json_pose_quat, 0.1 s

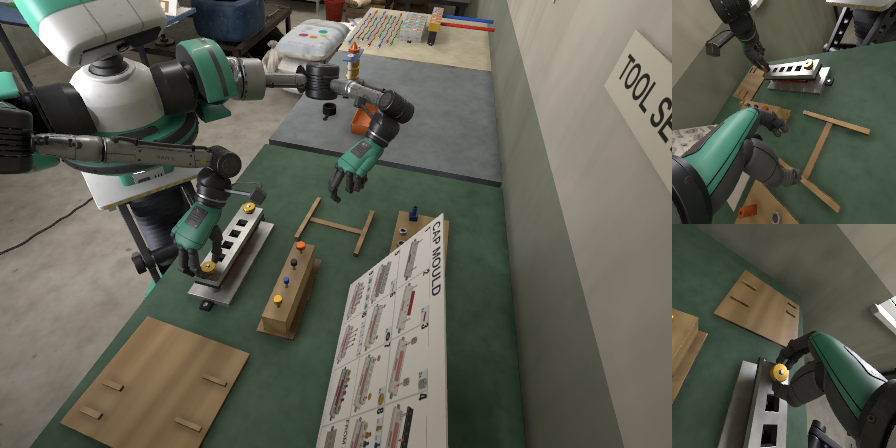R 427 0 92, 1 -1 -100, 37 -93 1, 26, tips 14 26 124, 24 67 126, 5 67 125, -10 43 56, -22 41 51. L 436 366 135, -1 0 -100, 0 100 0, 63, tips 15 -8 125, 23 -85 126, 6 -86 126, -10 -40 66, -21 -39 59. Base. Camera 968 -103 702, -56 46 -70, 60 80 4
{"right": {"position": [0.427, 0.000, 0.092], "rotation": [0.006, 0.982, 0.188, 0.002], "gripper": 0.026, "thumb": [0.014, 0.026, 0.124], "index": [0.024, 0.067, 0.126], "middle": [0.005, 0.067, 0.125], "ring": [-0.010, 0.043, 0.056], "little": [-0.022, 0.041, 0.051]}, "left": {"position": [0.436, 0.366, 0.135], "rotation": [0.004, -0.001, -1.000, -0.002], "gripper": 0.063, "thumb": [0.015, -0.008, 0.125], "index": [0.023, -0.085, 0.126], "middle": [0.006, -0.086, 0.126], "ring": [-0.010, -0.040, 0.066], "little": [-0.021, -0.039, 0.059]}, "base": [0.000, 0.000, 0.000]}

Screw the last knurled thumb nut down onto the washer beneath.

{"right": {"rotation": [0.005, 0.982, 0.187, 0.001], "gripper": 0.035, "thumb": [0.014, 0.019, 0.124], "index": [0.023, 0.073, 0.125], "middle": [0.005, 0.073, 0.125], "ring": [-0.010, 0.041, 0.060], "little": [-0.022, 0.040, 0.053]}, "left": {"index": [0.024, -0.086, 0.126], "ring": [-0.010, -0.040, 0.065]}}
